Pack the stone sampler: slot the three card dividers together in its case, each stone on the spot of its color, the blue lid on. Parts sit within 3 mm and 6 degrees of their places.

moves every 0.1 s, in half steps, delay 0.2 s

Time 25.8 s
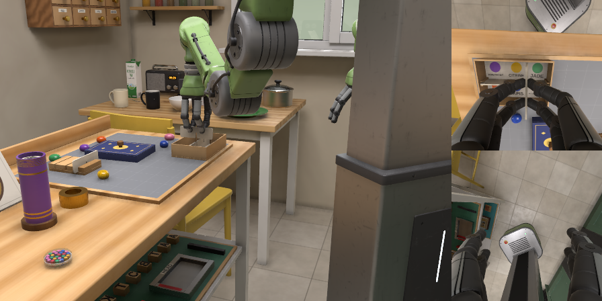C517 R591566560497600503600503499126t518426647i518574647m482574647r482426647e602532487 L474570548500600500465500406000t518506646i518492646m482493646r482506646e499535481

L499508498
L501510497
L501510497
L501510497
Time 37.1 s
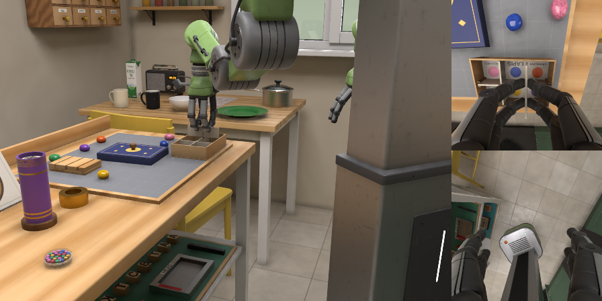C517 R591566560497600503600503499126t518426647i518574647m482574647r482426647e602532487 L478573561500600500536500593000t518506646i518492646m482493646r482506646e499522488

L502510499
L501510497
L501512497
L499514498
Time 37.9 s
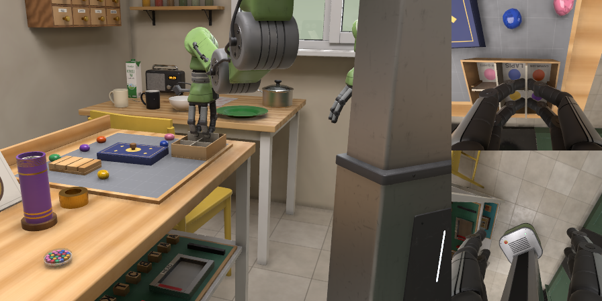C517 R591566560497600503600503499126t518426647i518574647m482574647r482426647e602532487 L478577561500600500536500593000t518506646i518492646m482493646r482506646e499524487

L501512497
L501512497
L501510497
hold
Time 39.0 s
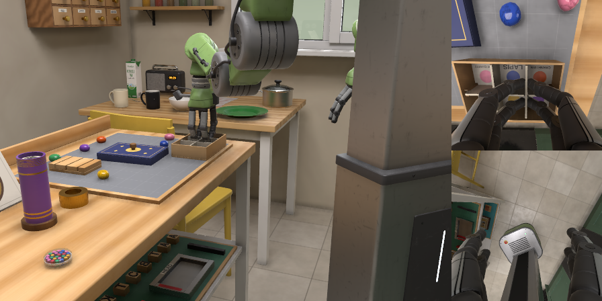C517 R591566560497600503600503499126t518426647i518574647m482574647r482426647e602532487 L478580561500600500536500593000t518507646i518491646m482491646r482508646e499525487

Lt500502500i500497500m500497500r500502500
Lt500509500i500491500m500491500r500510500
Lt500514500i500487500m500487500r500514500
Li500490500
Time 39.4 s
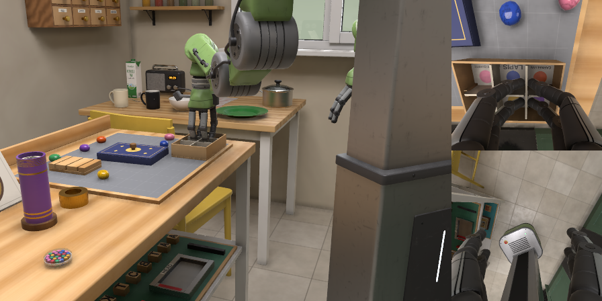C517 R591566560497600503600503499126t518426647i518574647m482574647r482426647e602532487 L478581561500600500536500593008t518511646i518487646m482488646r482511646e500526487

Lm500494500
hold
hold
L500490500
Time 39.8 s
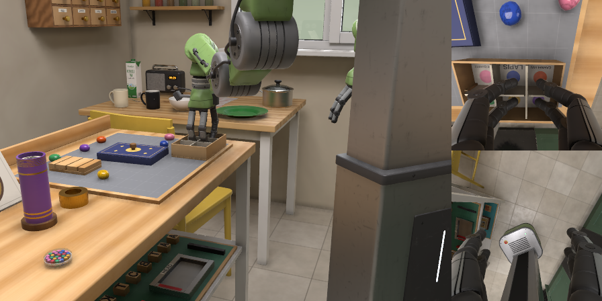C517 R591566560497600503600503499126t518426647i518574647m482574647r482426647e602532487 L478581561500600500536500593029t518523646i518477646m482477646r482523647e500526487

L500476500
L489458497501500502500
L468442495502498508500
L441448495504496512500
L415472493505496513500
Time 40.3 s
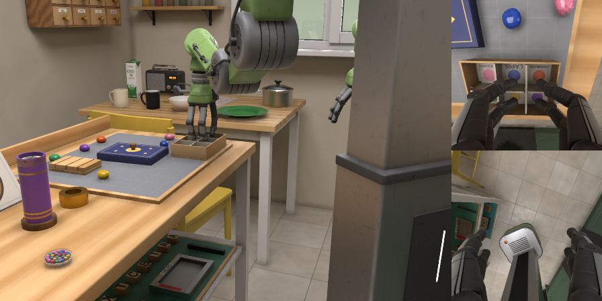C517 R591566560497600503600503499126t518426647i518574647m482574647r482426647e602532487 L476574561499600501535500594030t518523646i518477646m482477646r482523647e499523487

L400492492507496517500
L397500494506494520500
L397500494507494521500
L397498494508494523500
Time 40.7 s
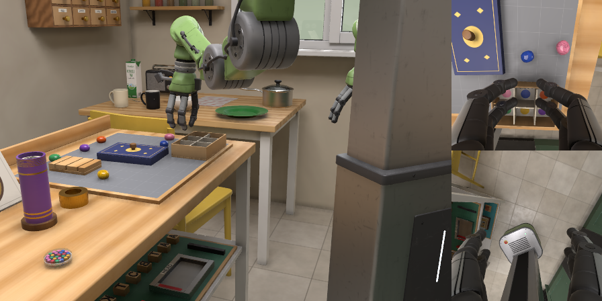C517 R591566560497600503600503499126t518426647i518574647m482574647r482426647e602532487 L457569560488599504532500595030t518523646i518477646m482477646r482523647e494522487

L398500491509494525500
L398500491507492526500
L397500494507492526500
L397500494509494525500
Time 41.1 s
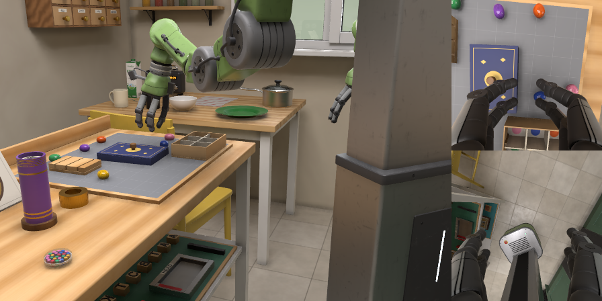C517 R591566560497600503600503499126t518426647i518574647m482574647r482426647e602532487 L434569558471596508528500596030t518523646i518477646m482477646r482523647e488523487

L397500494508494523500
L397500494505494522500
L397502494505494522500
L399504493506496520500
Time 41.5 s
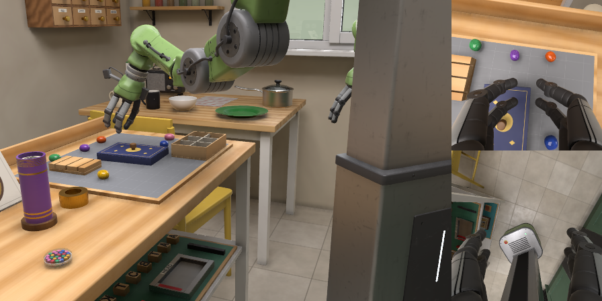C517 R591566560497600503600503499126t518426647i518574647m482574647r482426647e602532487 L411569557456589510522500597030t518523646i518477646m482477646r482523647e482523488

L416510495505498513500
L442520497503498510500
L470522498
hold
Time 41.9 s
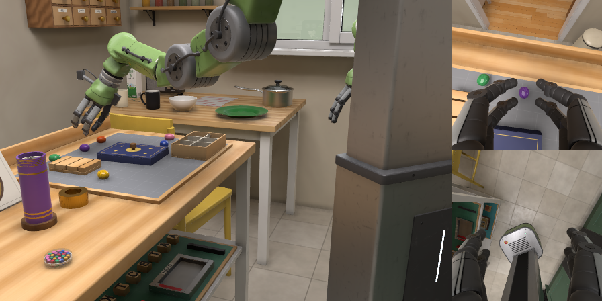C517 R591566560497600503600503499126t518426647i518574647m482574647r482426647e602532487 L390571556446583511520500598030t518523646i518477646m482477646r482523647e474521490

L501500497
hold
hold
L504520498501500502500
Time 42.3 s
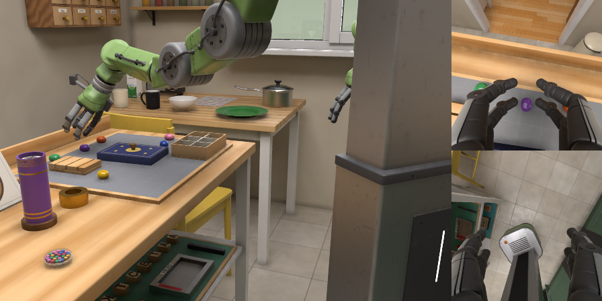C517 R591566560497600503600503499126t518426647i518574647m482574647r482426647e602532487 L388573556444582511519500598030t518523646i518477646m482477646r482523647e474521490

L506542499
L506544499
L502530499
L501514497
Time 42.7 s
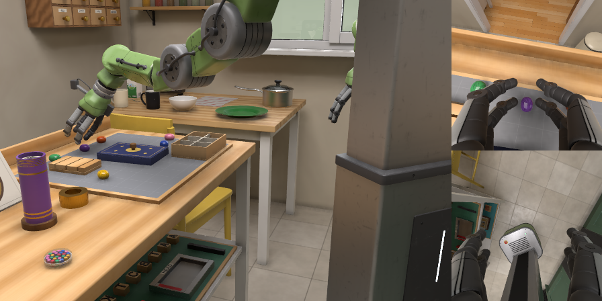C517 R591566560497600503600503499126t518426647i518574647m482574647r482426647e602532487 L388579556444582511519500598030t518523646i518477646m482477646r482523647e474522490

L501504497
hold
hold
L503496496500502500500t500498500i500502500m500502500r500497500
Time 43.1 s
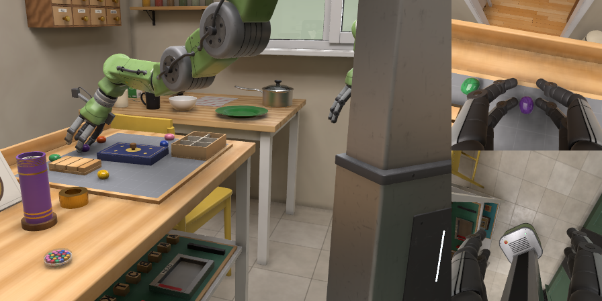C517 R591566560497600503600503499126t518426647i518574647m482574647r482426647e602532487 L388582556444582511519500598030t518523646i518477646m482477646r482523647e474522490

Lt500496500i500504500m500504500r500495500
Lt500496500m500504500
Lt500496500i500504500m500504500r500495500
Lt500496500i500504500m500504500r500495500
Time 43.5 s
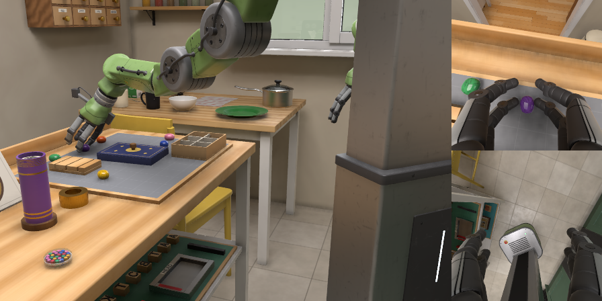C517 R591566560497600503600503499126t518426647i518574647m482574647r482426647e602532487 L388582555444582512520500598023t518519646i518480646m482480646r482520647e474523490

Lt500496500m500499500r500499500
Lt500496501i500504501m500499500
Lt500496501i500504501
Lt500495500i500504500m500501500
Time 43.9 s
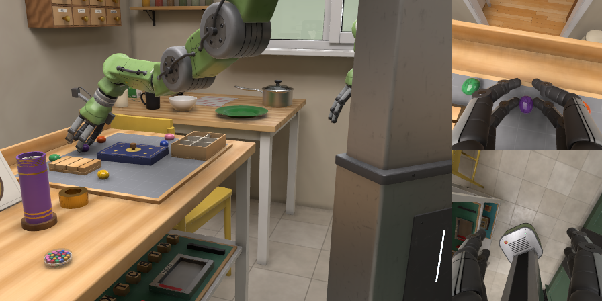C517 R591566560497600503600503499126t518426647i518574647m482574647r482426647e602532487 L388582555444582512520500598015t518515646i518484646m482480647r482518647e474523490

Lt500494500i500506500
Lt500494500i500506500
Lt500495500i500505500
Li500506500
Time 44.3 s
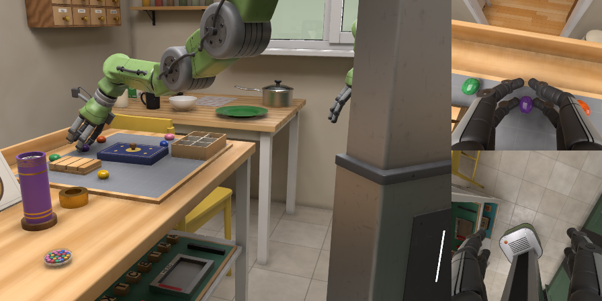C517 R591566560497600503600503499126t518426647i518574647m482574647r482426647e602532487 L388582555444582512520500598002t518508647i518490647m482480647r482519647e474523490

Lt500497498i500504498m500505498r500495498
Lt500497498i500505497m500506498r500493498
Lt500495498i500505497m500507498r500493498
hold
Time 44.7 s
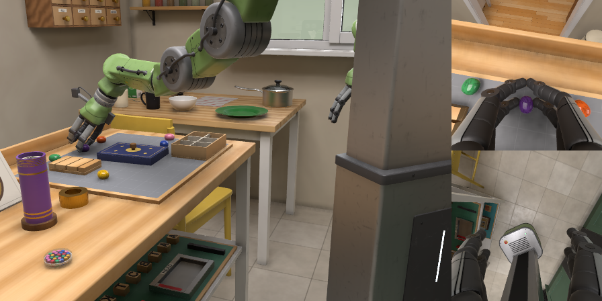C517 R591566560497600503600503499126t518426647i518574647m482574647r482426647e602532487 L388582555444582512520500598000t518505647i518493647m482481646r482518646e474523490

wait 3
Lt500497498
L502494499i500505498
L502476499
L506454499500502500500
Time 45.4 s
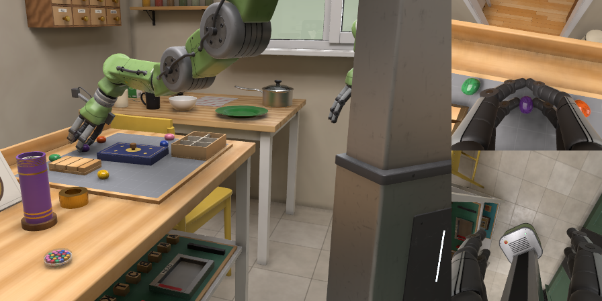C517 R591566560497600503600503499126t518426647i518574647m482574647r482426647e602532487 L388582555444582512520500598000t518505646i518492646m482482646r482517646e474523490

L526436502500508500500
L554436503500516500500t500498498
L582456506500522500500t500498498i500504498
L605484510500526500500t500497499
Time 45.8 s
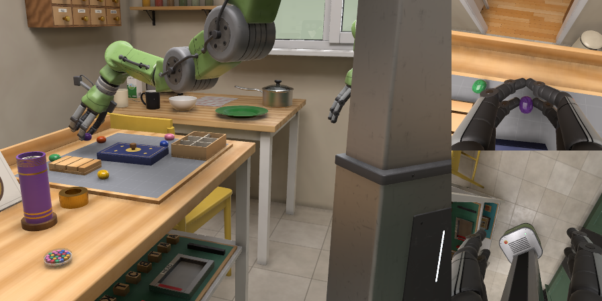C517 R590566560497600503600503499126t518426647i518574647m482574647r482426647e602532487 L394570556444582515526500597000t518505646i518492646m482482646r482517646e478524487

L614498510500530500500t500497499
L614500510499532498500
L612500510499534498500
L612502510500536500500
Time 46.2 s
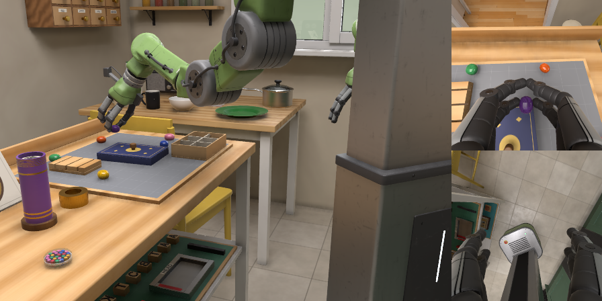C517 R591566560497600503600503499126t518426647i518574647m482574647r482426647e602532487 L417568559449582527546500589000t518505646i518492646m482482646r482517646e491530479

L612502510500538500500
L612500510499538498500
L612500510501538497500
L612500510502536499500
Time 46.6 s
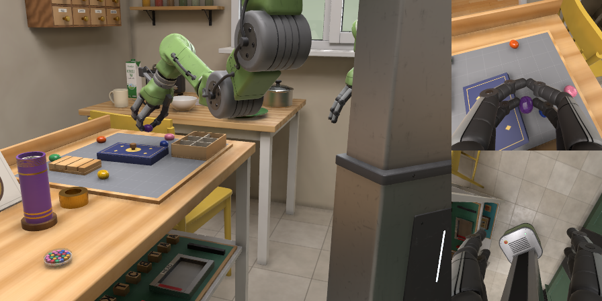C517 R591566560497600503600503499126t518426647i518574647m482574647r482426647e602532487 L441568562458582539568500573000t518505646i518492646m482482646r482517646e500534470

L612500510500534500500
L612502510499532498500
L612502510499528498500t500498499
L607504509499524498500
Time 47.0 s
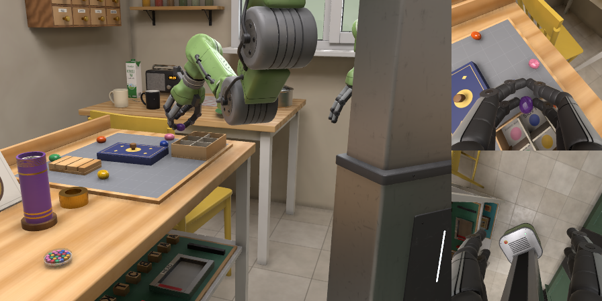C517 R591566560497600503600503499126t518426647i518574647m482574647r482426647e602532487 L465568565469582549584500554000t518505646i518492646m482482646r482517646e507536463

L583512508501518497500
L555518505502512499500
L528514501
hold
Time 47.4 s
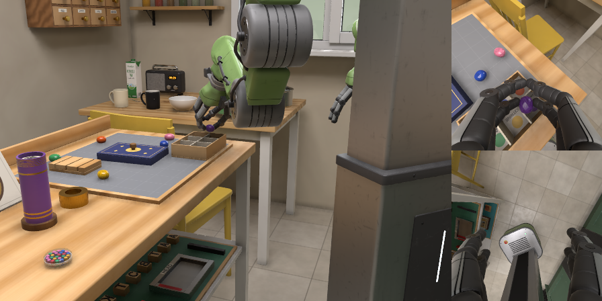C517 R591566560497600503600503499126t518426647i518574647m482574647r482426647e602532487 L484571567476582552591500542000t518506646i518493646m482482646r482517646e509537460

hold
hold
hold
hold
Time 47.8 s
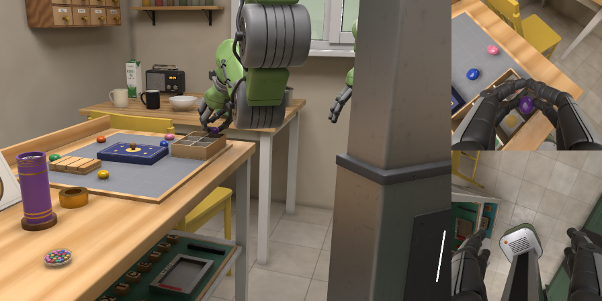C517 R591566560497600503600503499126t518426647i518574647m482574647r482426647e602532487 L485572568476582553591500541000t518506646i518493646m482482646r482517646e510537460

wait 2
L499508498
L501516497499498498500
L501516497
L500510500500500500500
hold
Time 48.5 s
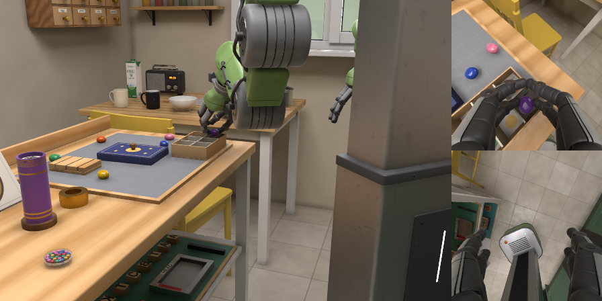C517 R591566560497600503600503499126t518426647i518574647m482574647r482426647e602532487 L485574567476582552591499542000t518506646i518493646m482482646r482517646e510537460

L501500497
hold
Li500503499
hold
Lt500502500i500499500m500504499r500496499
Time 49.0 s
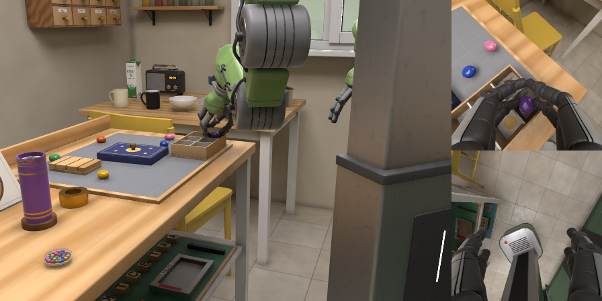C517 R591566560497600503600503499126t518426647i518574647m482574647r482426647e602532487 L485575567476582552591500542000t518506646i518492646m482482646r482517647e510538460

Lt500511501i500491501m500501500r500500499
Lt500515500i500486500m500498500r500503500
Lt500513500
Lt500506500i500493500r500502500
Lr500501500
hold
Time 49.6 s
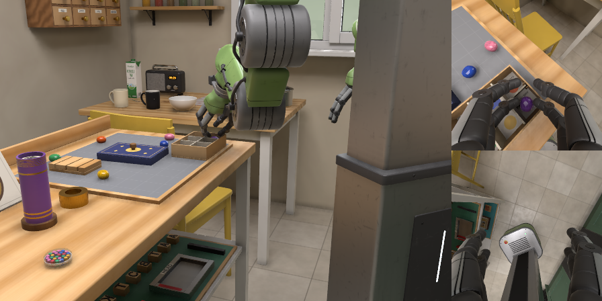C517 R591566560497600503600503499126t518426647i518574647m482574647r482426647e602532487 L485575567476582552591500542025t518521646i518480646m482480646r482520646e510538460

hold
L488480495t500499500i500501500
L471462488500496500500
L439466478500490500500
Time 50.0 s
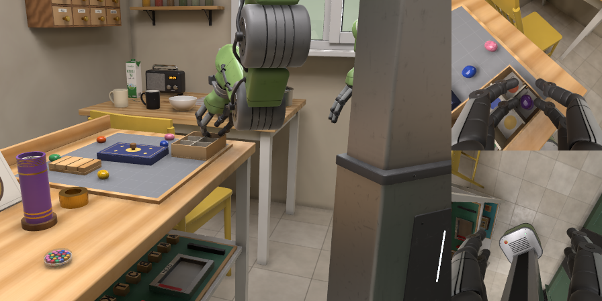C517 R591566560497600503600503499126t518426647i518574647m482574647r482426647e602532487 L485575567476582552591500542026t518521647i518479647m482480646r482520646e509537460

L412484470500486500500
L398496466500482500500
L395498465500478500500
L396500467501476502500
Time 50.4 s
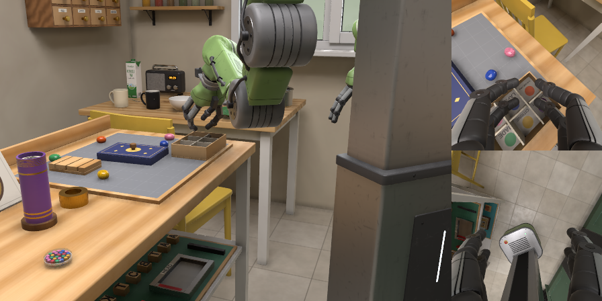C517 R591566560497600503600503499126t518426647i518574647m482574647r482426647e602532487 L470569562473582550587499549025t518520647i518480646m482480646r482520646e507536459

L396500467499474503500
L396498467499472503500
L398496466499470503500
L398498466500470500500
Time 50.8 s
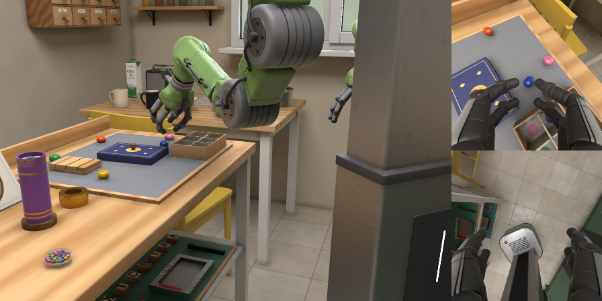C517 R591566560497600503600503499126t518426647i518574647m482574647r482426647e602532487 L446569555464582544577499564025t518520647i518480646m482480646r482520646e503536461

L397500469500470500500
L397500469499470503500
L399498468499472503500
L398496466501472502500
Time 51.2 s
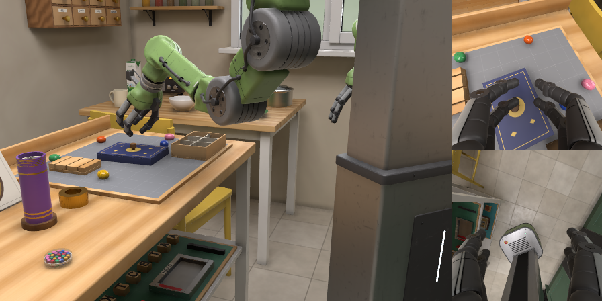C517 R591566560497600503600503499126t518426647i518574647m482574647r482426647e602532487 L424569548456582535561499579025t518520647i518480646m482480646r482520646e496535466

L396496467500472500500
L397498469498474501500
L397498469499476503500
L399500468501480502500
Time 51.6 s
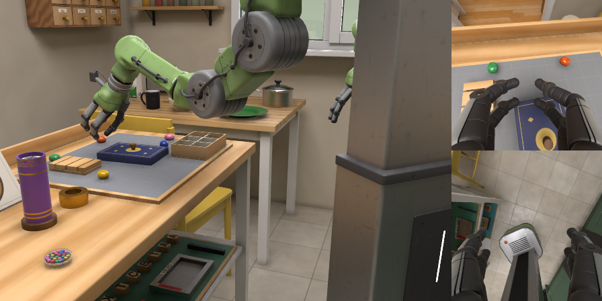C517 R591566560497600503600503499126t518426647i518574647m482574647r482426647e602532487 L401569540449582525544499590025t518520647i518480646m482480646r482520646e485531472

L404504469501482502500
L428514475501488502500
L455520483501492502500
L480514492
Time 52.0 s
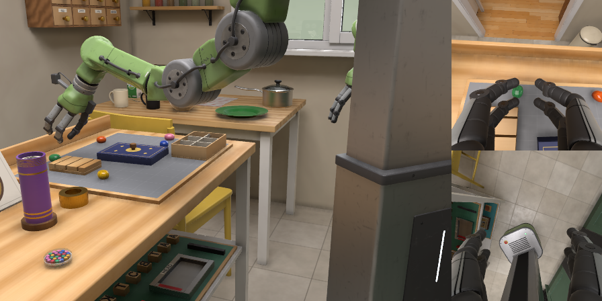C517 R590566560497600503600503499126t518426647i518574647m482574647r482426647e602532487 L379571533446582517530500595025t518520647i518480646m482480646r482520646e473526476

hold
L504498500
hold
hold
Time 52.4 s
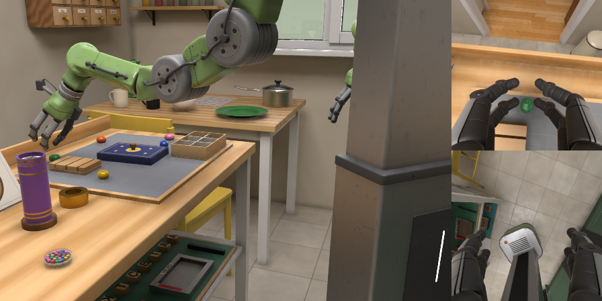C517 R590566560497600503600503499126t518426647i518574647m482574647r482426647e602532487 L375573532445582516528499596025t518520647i518480646m482480646r482520646e472526476

hold
L503498501
hold
hold
hold
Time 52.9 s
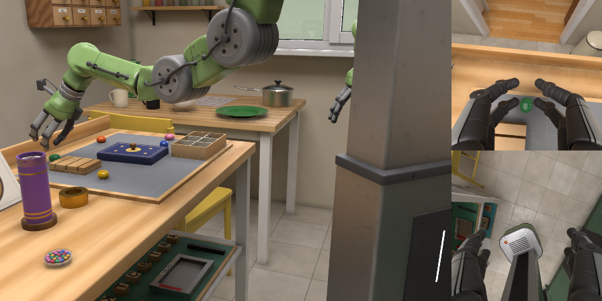C517 R590566560497600503600503499126t518426647i518574647m482574647r482426647e602532487 L375573532445582516528500596025t518520647i518480646m482480646r482520646e472526476

L502520499498500501500t500504500i500496500m500496500r500504500
L503540496
L503540496500498500500
L501530497
